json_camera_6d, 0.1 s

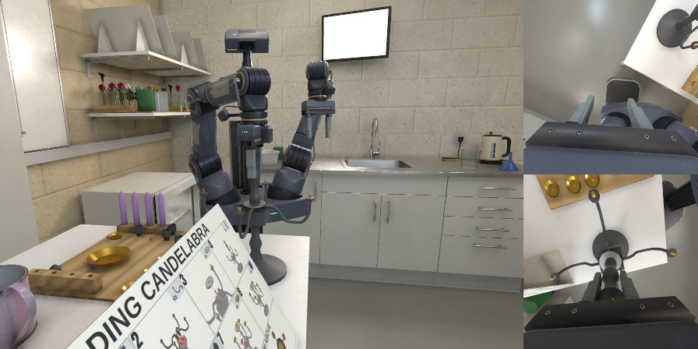R -18 -6 791, 1 98 20, 34 -20 92, 33. L 205 -143 1106, 4 100 9, -97 6 -22, 60. Base. Camera 1330, -1 -98 -20
{"right": {"position": [-0.018, -0.006, 0.791], "rotation": [-0.941, -0.055, 0.333, 0.338, -0.196, 0.921], "gripper": 0.033}, "left": {"position": [0.205, -0.143, 1.106], "rotation": [0.222, 0.080, -0.972, -0.974, 0.055, -0.218], "gripper": 0.060}, "base": [0.000, 0.000, 0.000]}

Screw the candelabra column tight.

{"right": {"position": [-0.019, -0.008, 0.790], "rotation": [-0.941, -0.057, 0.334, 0.338, -0.197, 0.920], "gripper": 0.044}, "left": {"position": [0.205, -0.143, 1.106], "rotation": [0.222, 0.079, -0.972, -0.974, 0.056, -0.218], "gripper": 0.060}, "base": [0.000, 0.000, 0.000]}
